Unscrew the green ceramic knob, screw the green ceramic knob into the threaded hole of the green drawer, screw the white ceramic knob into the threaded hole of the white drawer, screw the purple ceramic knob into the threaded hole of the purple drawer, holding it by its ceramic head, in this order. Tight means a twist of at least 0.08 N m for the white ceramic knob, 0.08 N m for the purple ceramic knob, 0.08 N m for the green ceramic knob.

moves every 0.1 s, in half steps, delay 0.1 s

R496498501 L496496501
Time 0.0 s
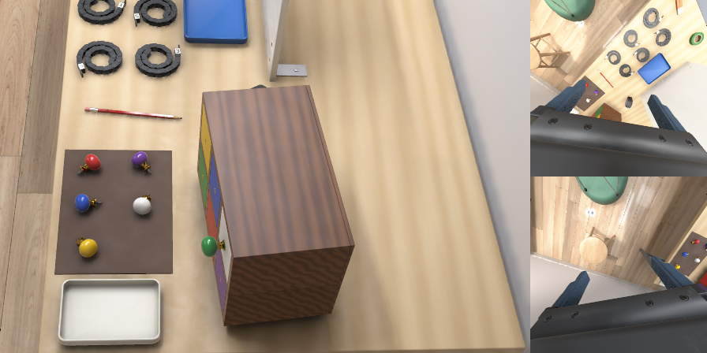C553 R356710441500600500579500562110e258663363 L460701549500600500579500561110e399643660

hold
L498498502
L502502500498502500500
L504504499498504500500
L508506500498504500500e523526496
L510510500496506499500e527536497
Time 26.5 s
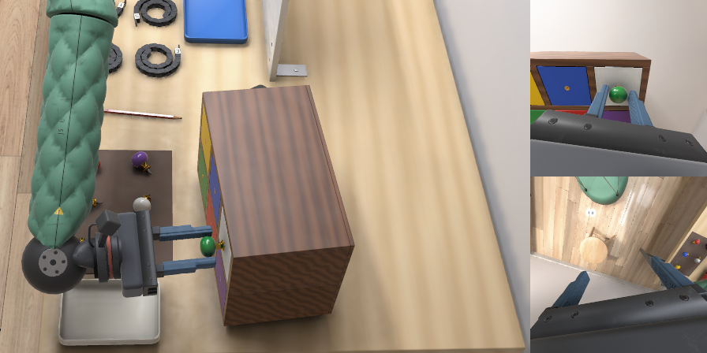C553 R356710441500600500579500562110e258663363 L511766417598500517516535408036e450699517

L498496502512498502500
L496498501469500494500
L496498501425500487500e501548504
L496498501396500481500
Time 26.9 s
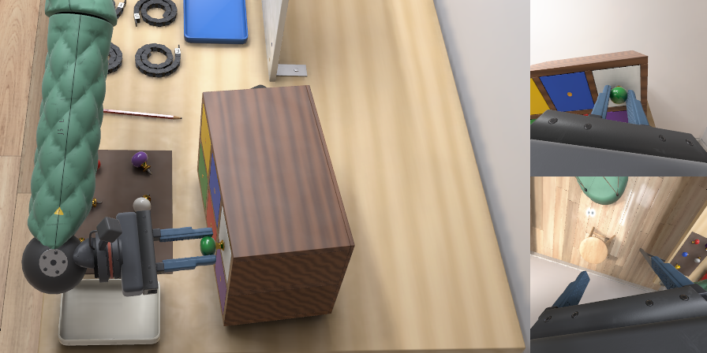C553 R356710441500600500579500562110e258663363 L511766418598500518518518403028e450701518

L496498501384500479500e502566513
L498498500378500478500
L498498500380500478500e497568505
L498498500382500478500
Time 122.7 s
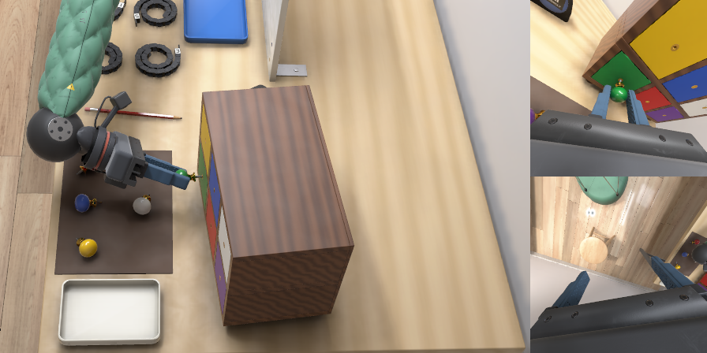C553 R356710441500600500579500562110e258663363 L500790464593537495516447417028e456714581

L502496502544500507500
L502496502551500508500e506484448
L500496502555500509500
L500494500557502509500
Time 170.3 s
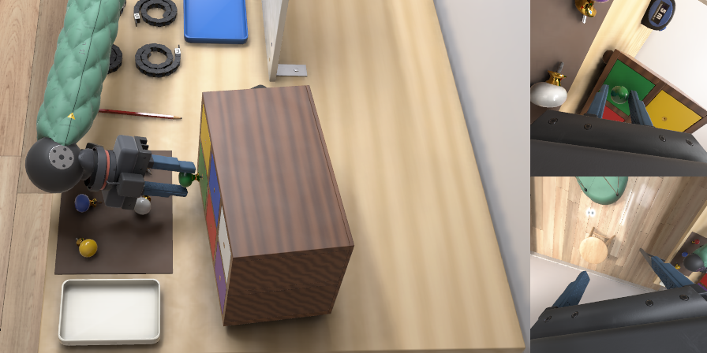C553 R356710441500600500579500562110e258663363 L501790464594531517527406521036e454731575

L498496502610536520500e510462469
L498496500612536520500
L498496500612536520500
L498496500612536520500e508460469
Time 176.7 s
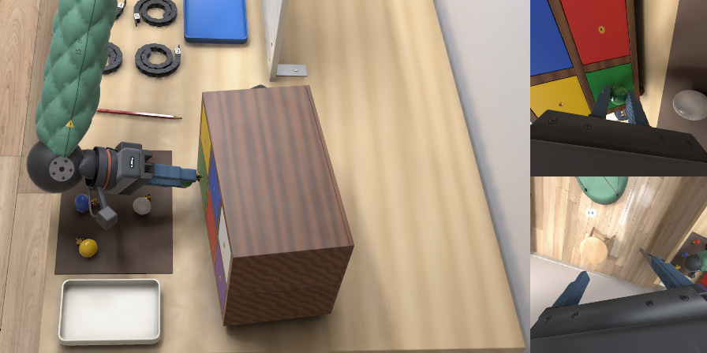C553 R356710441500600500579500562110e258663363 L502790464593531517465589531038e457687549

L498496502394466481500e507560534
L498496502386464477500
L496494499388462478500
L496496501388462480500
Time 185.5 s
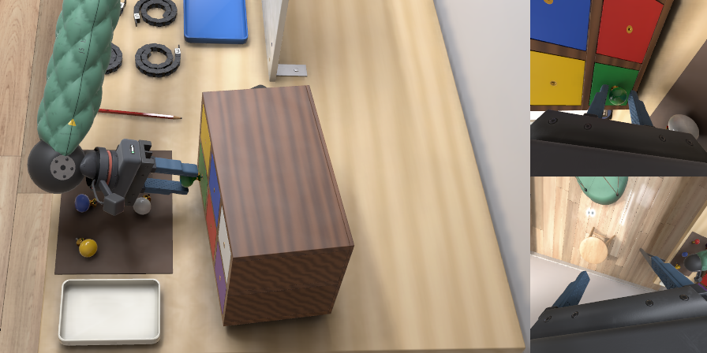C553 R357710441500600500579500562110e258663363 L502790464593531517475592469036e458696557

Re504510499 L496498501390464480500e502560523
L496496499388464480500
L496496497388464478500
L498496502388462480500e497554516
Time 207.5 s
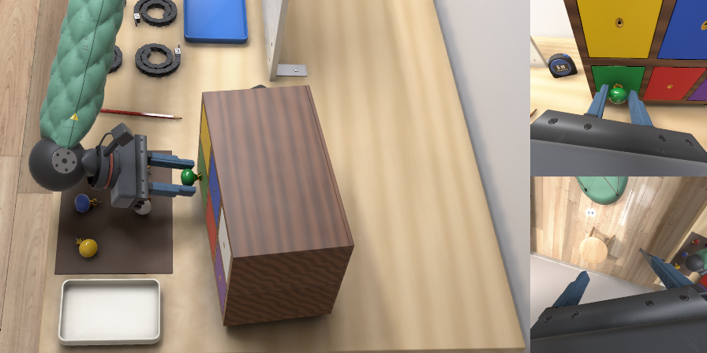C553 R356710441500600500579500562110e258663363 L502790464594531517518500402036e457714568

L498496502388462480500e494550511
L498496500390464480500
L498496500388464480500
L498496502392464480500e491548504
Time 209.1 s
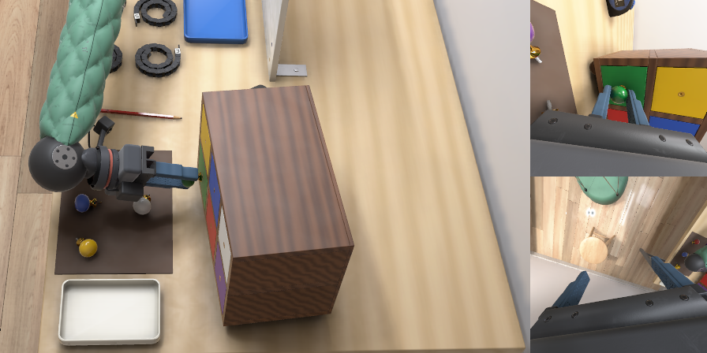C553 R356710441500600500579500562110e258663363 L502790465593531517535417457028e455725573

L498496500611538518500
L498496500613538518500e508456469
L498496500613538518500
L498494500612538520500
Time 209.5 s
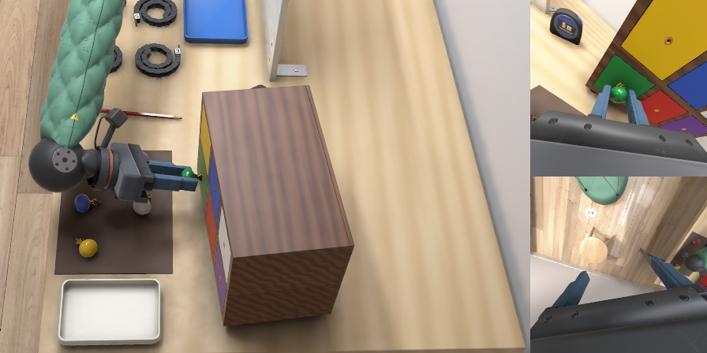C553 R356710441500600500579500562110e258663363 L502790465594531517524481405029e457716568

L498494500612538520500e505456464
L498494498612538520500
L498494498610538520500
L498494498612540520500e501454455
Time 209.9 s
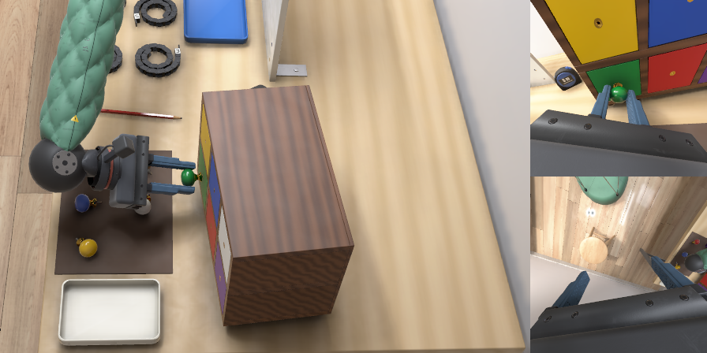C553 R356710441500600500579500562110e258663363 L502790465593531518495561421029e458706563

L498494498610538520500
Re506506499 L496496497610538520500e497448444
L496496499610538520500
L496496499612538520500
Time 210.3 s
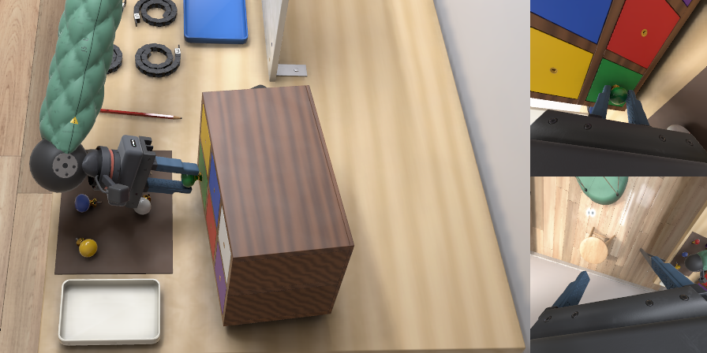C553 R356710441500600500579500562110e258663363 L503790465594531517470595494028e458694555

L496494499598532518510
L496494499520506504508
L496494499439480488500e504540511
L497498504396466481500
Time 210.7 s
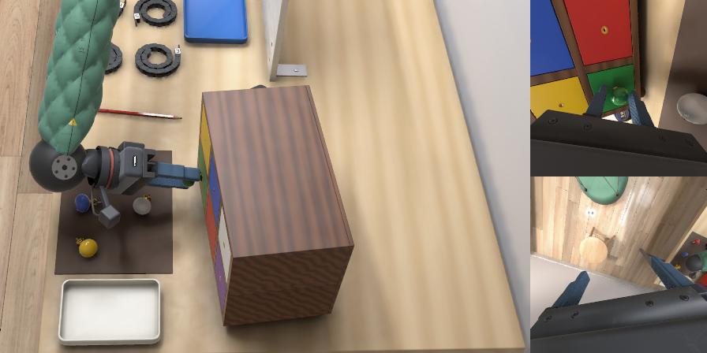C553 R356710441500600500579500562110e258663363 L502790465593531517467593512036e457691553

L498496502390464480500e505564527
L498496502386462479500
L496496497386462477500
L498498500390464478500e499556516
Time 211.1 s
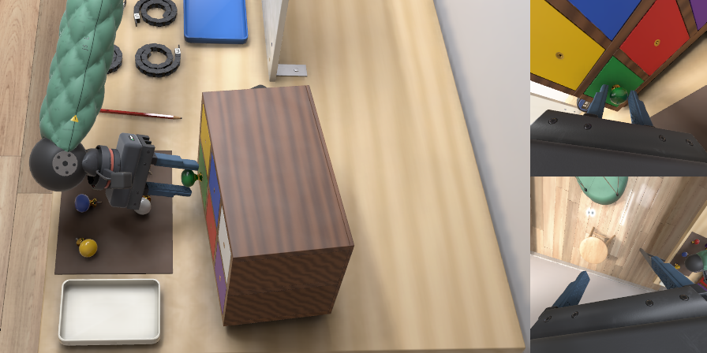C553 R356710441500600500579500562110e258663363 L502790465593532517488573433036e458704562

L498496500388464478500
L498494502386464479500
L496496501388464480500e495552513
L498496502388462480500
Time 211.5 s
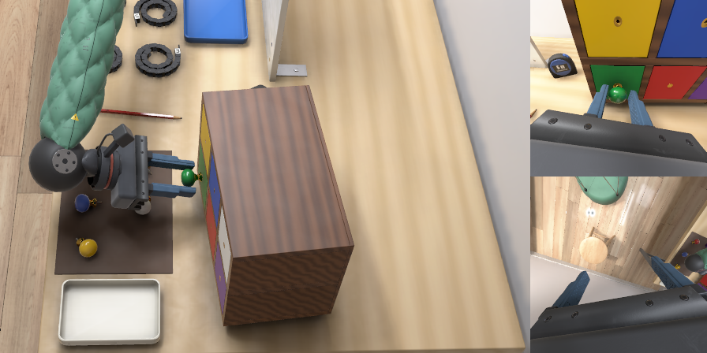C553 R356710441500600500579500562110e258663363 L502790465593531516518498402036e457714568

L498496500392464480500
L498496500390464480500e493548507
L496496499390464478500
L496496499388462478500
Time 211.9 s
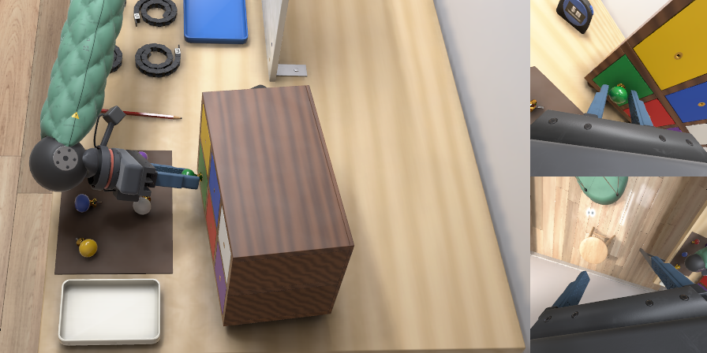C553 R356710441500600500579500562110e258663363 L502790464594531517535426442036e456723572

L498498502390464480500e491548504
L498496502386462479500
L498494502392464480500
L496496501413472485500e490538498
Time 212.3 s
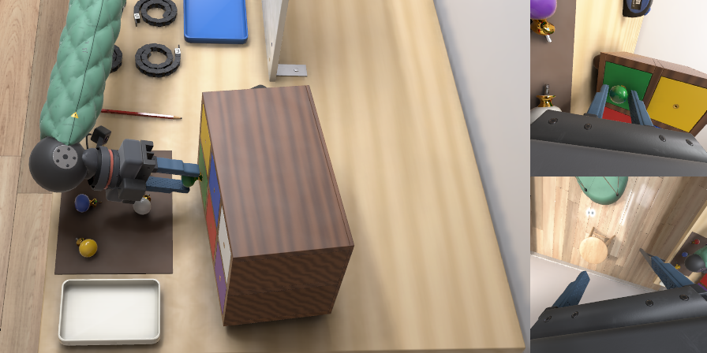C553 R356710441500600500579500562110e258663363 L502790464593531517529405513036e454730575

L498496502445482489489
L498496500489496496500
L496498499532510504500
L498494500571524512500e508474479
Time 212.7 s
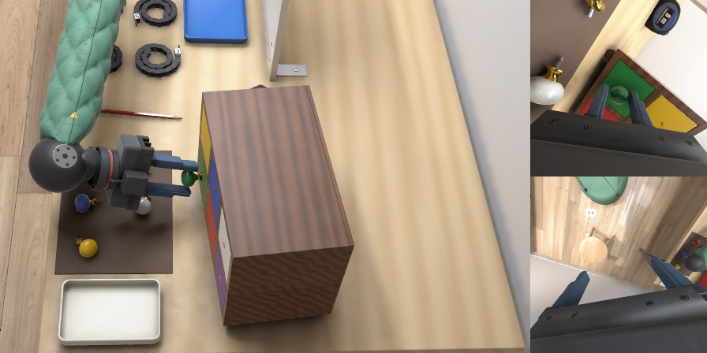C553 R356710441500600500579500562110e258663363 L502790465594531517523410536028e453734576

L496496499598534518500
L498496500612538520500
L498496500612536520500e510462469
L498496500610536520500
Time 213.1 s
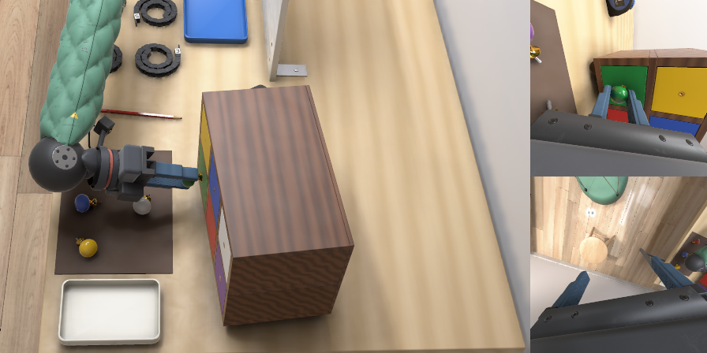C553 R356710441500600500579500562110e258663363 L502790465594531517535416458028e455725573

L498494500610538520500
L498494500613538518500e508456469
L498494500613538518500
L498494500613538518500
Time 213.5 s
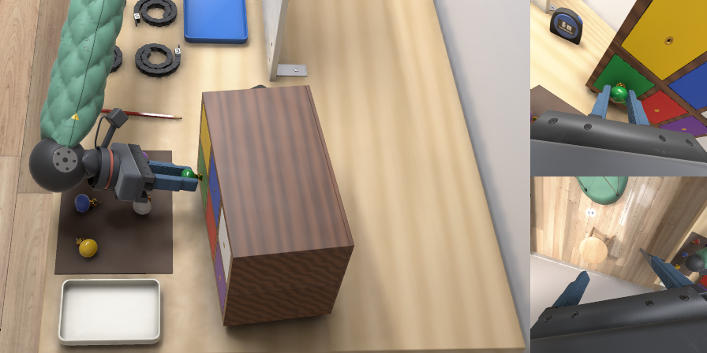C553 R356710441500600500579500562110e258663363 L502790465593531517524482405029e457716568

L498494500610538520500e504458460
L498494500610538520500
L498494498612538520507
L498496498612538520506e502454451
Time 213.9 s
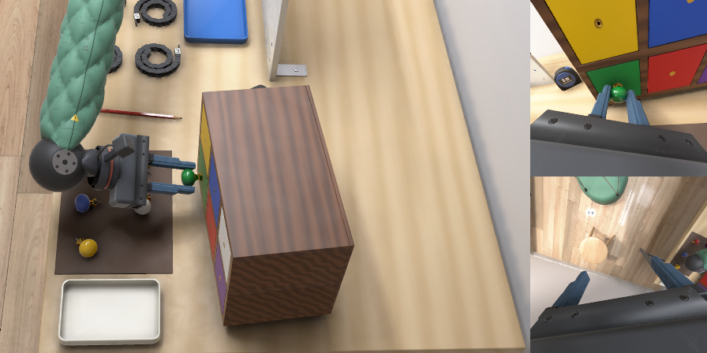C553 R356710441500600500579500562110e258663363 L502790465594531517495560420029e458706563

L498496498610538520500
L498496498612538520500
L498496498612538520500
L498496498612538520500e493448442
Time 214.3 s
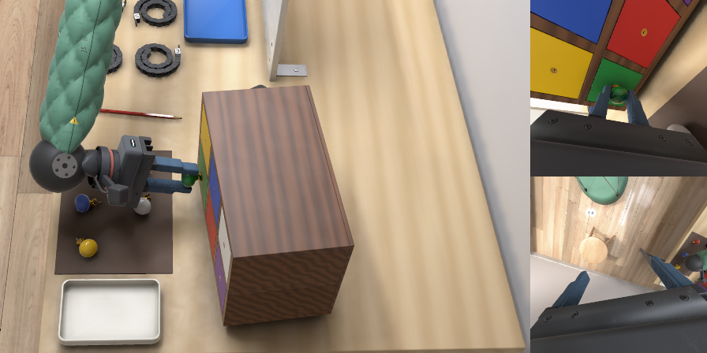C553 R356710441500600500579500562110e258663363 L503790465594531517470595494028e458695555

L498496500602534518500
L496494499567522511500
L496494499525510505500
L496494499504502501500
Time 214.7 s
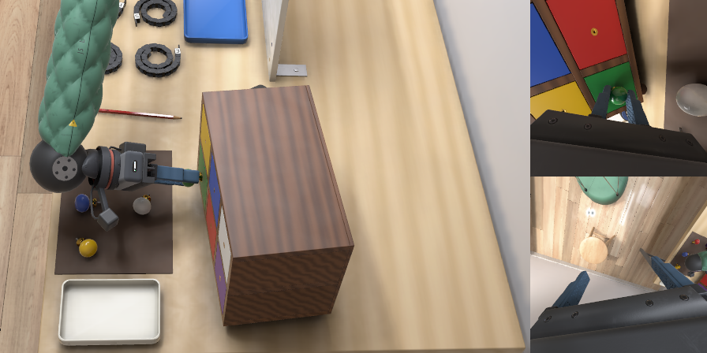C553 R356710441500600500579500562110e258663363 L503790465593531517464582545028e457687549

hold
L496494499492498498510
L496494499457486491508
L496496499420474484500e505548515
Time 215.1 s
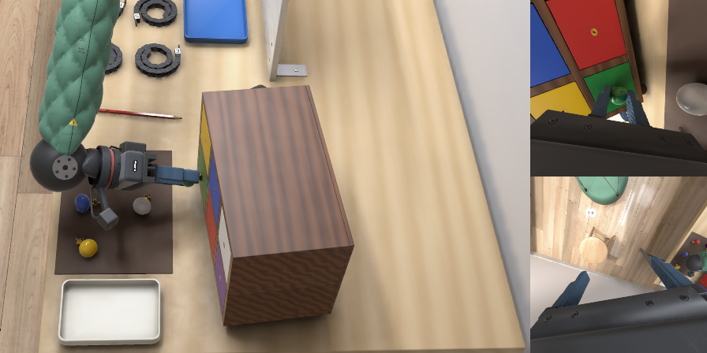C553 R356710441500600500579500562110e258663363 L502790464593531517465588533038e457688551

L498498502402468482500
L500496502398466482500
L500498502398466482500
L498498502400466480500
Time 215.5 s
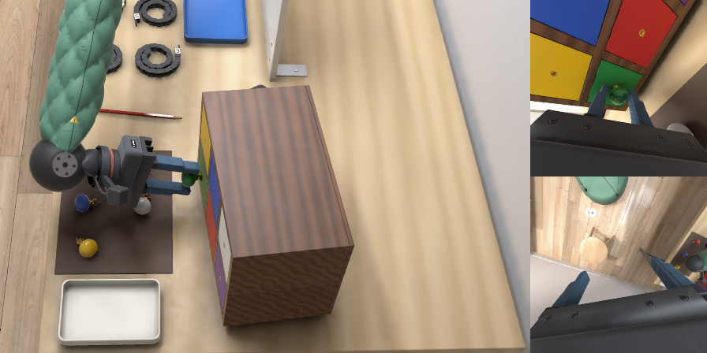C553 R356710441500600500579500562110e258663363 L503790464593532517478587457036e458700559

L496496499400466480500e499554514
L496494499398468480500
L498496502398468480500e497548514
L498498502398466482500
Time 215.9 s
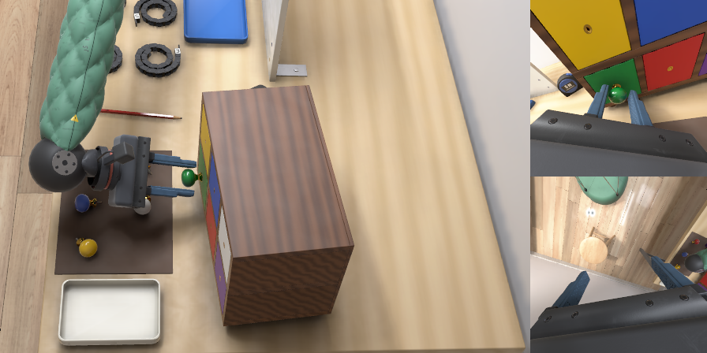C553 R356710441500600500579500562110e258663363 L502790465594531517502543410036e458707564

L496496499398466482500
L498496502398466482500e495548507
L498496502398466480500
L496494499398466480500
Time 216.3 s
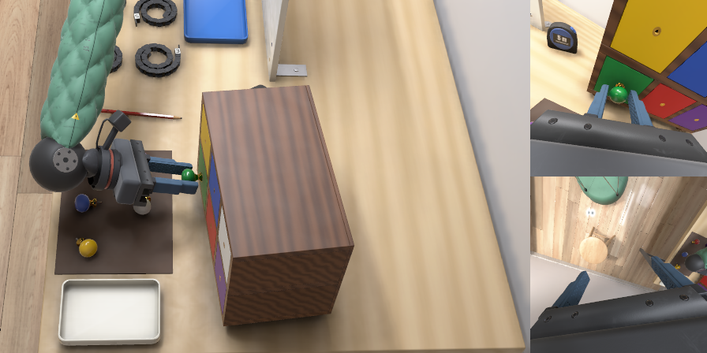C553 R356710441500600500579500562110e258663363 L502790465593531517529460413036e457719570

L496496499398468482500e493542505
L498496500402468482500
L498496502424474485500
L498498502451484490490
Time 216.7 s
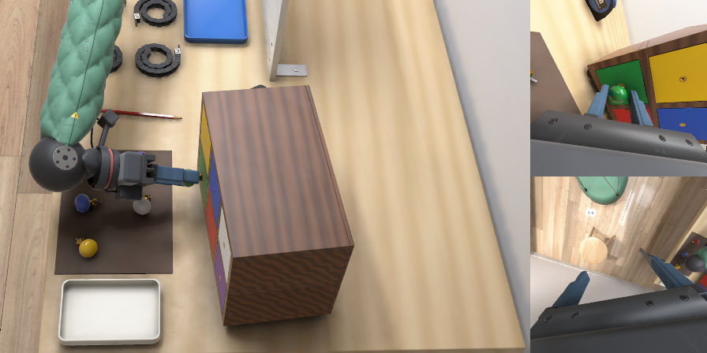C553 R356710441500600500579500562110e258663363 L502790464593531517536415461036e456725573

L498496500490498498500
L496496501528510504500
L496494499565522511500e507474477
L498494500589530516500
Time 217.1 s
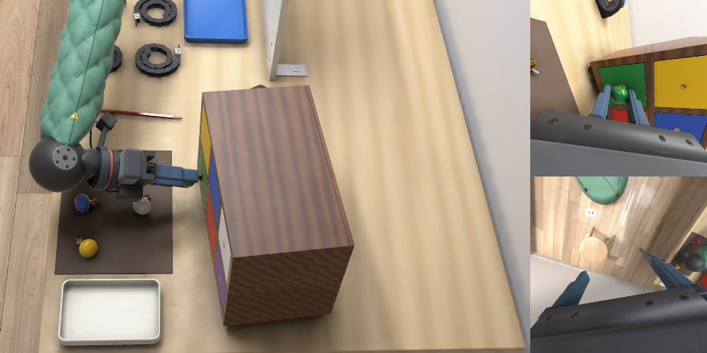C553 R356710441500600500579500562110e258663363 L502790465594531517535420452028e456725573

L498494500602534518497
L498494500605534517500e507464465
L498494500603534516500
L500494500602536518500
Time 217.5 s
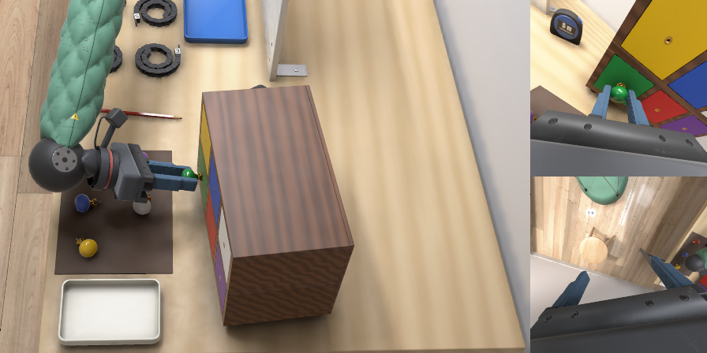C553 R356710441500600500579500562110e258663363 L502790465593531517524480405028e457716569

L500494498604536519500e505460466
L498494498604536519500
L498494498602536518500
L498496498600536518500e502458460
